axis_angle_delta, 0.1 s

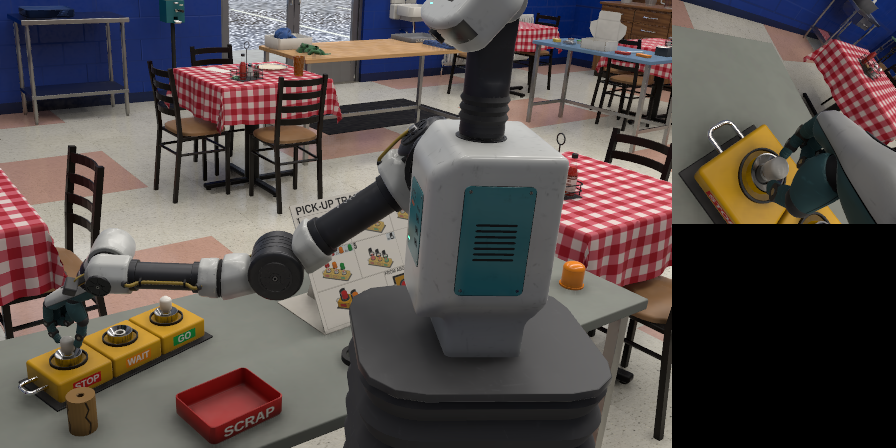R 666 -324 96, 0 0 -100, 93 -37 0, 17, tips 15 25 124, 15 69 125, 6 45 69, -10 41 62, -21 41 56. Base. Camera 263 964 854, -8 -93 -37, -100 7 4

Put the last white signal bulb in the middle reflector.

position: 0.1 0.2 0.0; rotation: -0.90 0.42 -0.09 0.1; gripper: 1.7; thumb: 0.0 -0.1 0.0; index: 0.0 0.1 0.0; middle: 0.0 0.0 0.0; ring: 0.0 0.0 0.0; little: 0.0 0.0 0.0
base: 0.0 0.0 0.0
